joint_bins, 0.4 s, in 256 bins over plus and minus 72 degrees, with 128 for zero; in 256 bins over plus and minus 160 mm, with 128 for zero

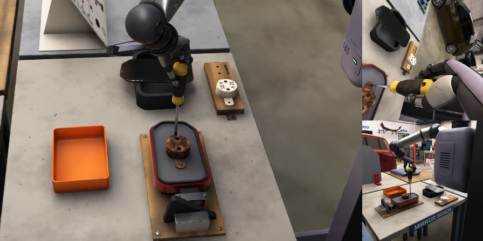R joints 114 11 51 73 130 108 -22, 456 -71 231, -27 15 -95, -47 -88 -1, 26, tips 13 18 104, 20 56 105, 6 57 105, -8 36 46. Torso joints 809. Base. Camera 665 871 969, -17 -73 -67, -98 18 6

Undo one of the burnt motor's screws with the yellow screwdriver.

147 128 124 169 89 98 78 34 128 128 128 128 128 128 128 128 128 128 128 128 128 128 128 128
